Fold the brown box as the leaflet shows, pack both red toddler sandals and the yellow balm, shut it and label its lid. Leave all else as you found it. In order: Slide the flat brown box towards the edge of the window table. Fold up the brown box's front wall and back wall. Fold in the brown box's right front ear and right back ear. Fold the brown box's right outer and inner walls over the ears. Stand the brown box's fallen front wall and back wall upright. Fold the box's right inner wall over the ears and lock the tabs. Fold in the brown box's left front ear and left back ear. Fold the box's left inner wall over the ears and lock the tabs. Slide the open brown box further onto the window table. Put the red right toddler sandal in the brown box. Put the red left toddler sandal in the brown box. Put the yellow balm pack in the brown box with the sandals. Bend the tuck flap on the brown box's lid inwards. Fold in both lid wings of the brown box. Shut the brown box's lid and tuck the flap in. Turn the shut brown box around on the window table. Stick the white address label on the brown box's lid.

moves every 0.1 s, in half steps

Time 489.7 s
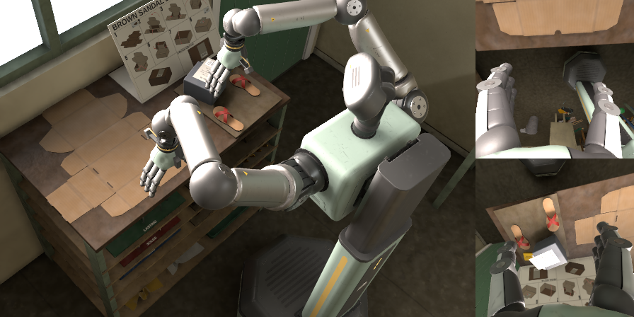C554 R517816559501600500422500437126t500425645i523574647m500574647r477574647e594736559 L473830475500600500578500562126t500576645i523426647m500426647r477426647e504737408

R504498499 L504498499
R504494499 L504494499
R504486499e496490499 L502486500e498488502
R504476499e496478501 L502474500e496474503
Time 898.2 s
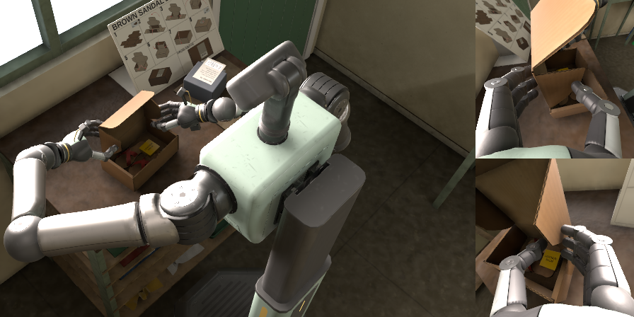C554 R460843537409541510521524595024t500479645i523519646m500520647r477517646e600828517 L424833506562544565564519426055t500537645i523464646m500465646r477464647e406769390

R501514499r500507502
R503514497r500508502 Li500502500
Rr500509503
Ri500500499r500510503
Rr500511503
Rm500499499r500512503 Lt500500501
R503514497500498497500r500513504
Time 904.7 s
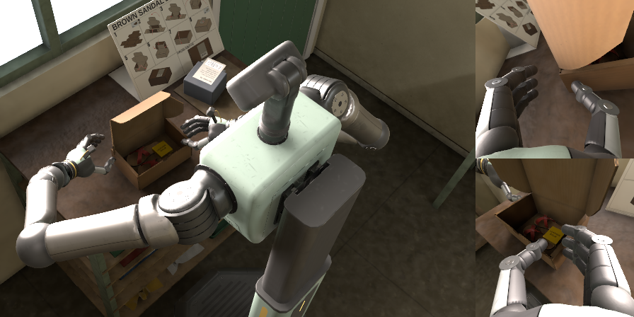C554 R485847527410542507509502600024t500478645i523520647m500520647r477520647e626814513 L418855509548543576564542436055t500537645i523464647m500464646r477464647e409781392

R525470553513470505500t500492500i500508500m500509499r500509499 L484480480
R525470553513468505500t500489500i500511500m500511500r500511500 L484478480
R525468553513468505500t500488500i500512500m500512500r500512500 L482478478
R520470550513468505500t500490500m500509500r500509500 L485478478
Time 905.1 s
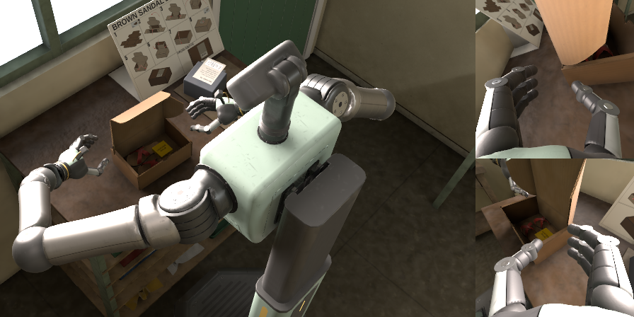C554 R489842537409540492488494599041t500470645i523529647m500529647r477529647e629800530 L415851506548543576564542436056t500538645i523464647m500464646r477464647e408778387

R500476544514468503500 L492474483499504496500
R479480542514466503500 L499466490497506494500e491478505
R469484537513464505500 L500462494497506494500
R469484537514464506500i500501500 L502464493496508493500
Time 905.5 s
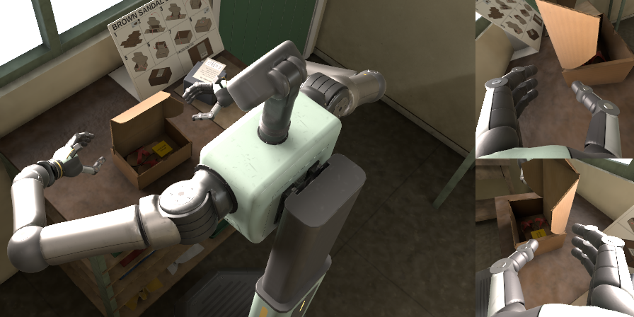C554 R487837547413539470461482590055t500463645i523535647m500536647r477536647e620796542 L413844503552543574563539433056t500538645i523464647m500464646r477464647e407773386

R469482537515466505500 L505464490496508493500
R469482535514466503500 L503462492497508494500
R469482535514466503500 L503462492499506493500
R468482530514466503500i500501500m500501500 L506466495499508493500i500499500m500499500r500499500
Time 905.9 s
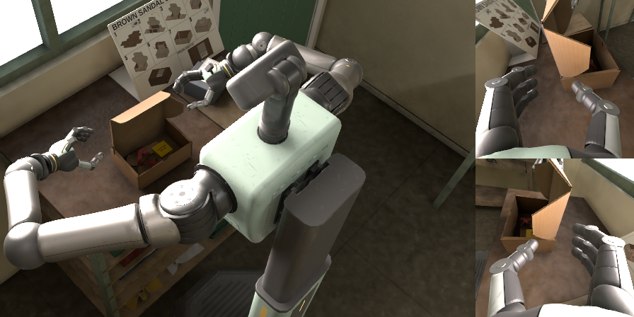C554 R480833555421540453440471575056t500462645i523536647m500536647r477536647e603796554 L414836501558542570562534429056t500538645i523464647m500464646r477464647e406770386

R469486508511474500500 L515478507497510497500
R469492482507482499500 L526490522497512503500
R471498469503488497500 L533496526497514503500
R471496470503488497500t500498500i500501500m500501500r500502500 L533496526497512503500t500502500i500498500m500499500r500498500
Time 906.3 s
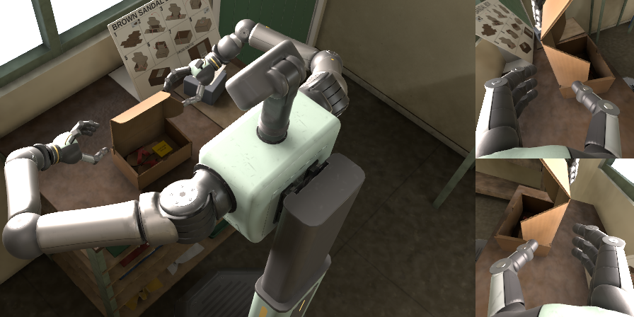C554 R473832553430543443429467563057t500462645i523536647m500536647r477536647e590795559 L418833505564543564555532423056t500538645i523464647m500464646r477464647e405768392

R478498471t500497500i500503500m500503500r500503500 L532498519498506504500t500503500i500497500m500497500r500497500
R482498470503498500500t500496500 L532498514501502504500
R488496467504500502500 L532496508t500503500
R485494467504502504500t500498500i500501500m500501500 L534496509504500502500t500502500i500500499m500499500e500504506
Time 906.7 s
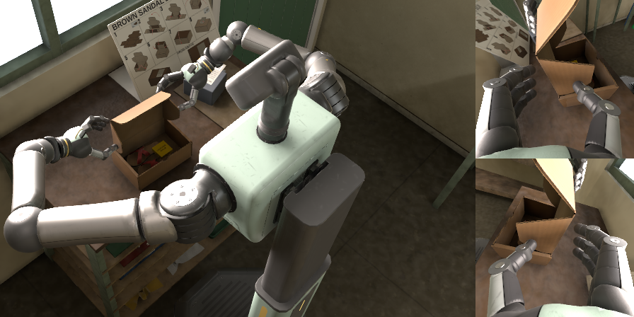C554 R469832547432544442427466559062t500460645i523539647m500539647r477538647e587797559 L425833509565544562552533421061t500540645i523461647m500461646r477461647e405768395

R478498465503504511500m500499500 L536498518513496502500m500501500e503512497
R470500465504506518500t500501500i500498500m500498500r500498500 L537500528521492502500t500498500i500502500m500502500r500502500
R464500471505506526500i500499500m500499500r500499500 L533500532524494502500t500499500i500501500m500501500r500501500
R465500478505504526500t500510499i500495500m500496500r500495500 L526500530524496502500t500494499i500502500m500502500r500503500
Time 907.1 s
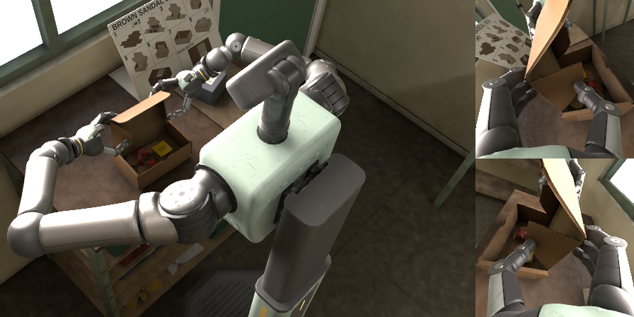C554 R462832541425537445434456560062t500459645i523539647m500538647r477538647e587802555 L432833514562537569554544428061t500541645i523462646m500462646r477462647e406773394

R479500490504504516500t500513498i500494499m500495499r500494499 L515500519517498500500t500493499i500503500m500502500
Rt500507499i500496499m500497499r500497499 L505500506t500494499
Rt500504500i500494500m500496500r500497500 Lt500495500i500505500m500503500r500503500
Rt500503500m500496500r500497500 L501498499501498501500t500496500i500505500m500504500r500503500
